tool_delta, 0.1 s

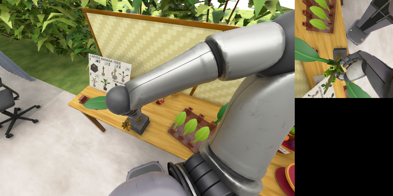R -44 358 250, -2 49 87, 11 87 -48, 25, tips 12 20 105, 18 58 105, 4 58 105, -10 59 102. Base. Camera 744, 0 79 62, 100 0 0

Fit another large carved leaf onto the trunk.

R537491510494491481500t500500500i500500500m500500500r500500500 B500500500
